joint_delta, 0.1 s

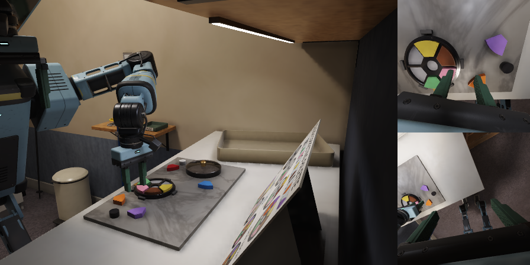R joints 154 5 -89 76 -59 101 -106, 463 27 1119, 0 0 -100, 0 -100 0, 110. L joints -19 119 38 125 95 -66 53, 417 320 840, 1 0 -100, -3 -100 0, 44. Torso joints 341. Base. Camera 1040 -140 1200, -61 75 -26, 78 63 -1

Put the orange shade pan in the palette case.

R500501500501500500500500 L482514522536485504339500 B500500500
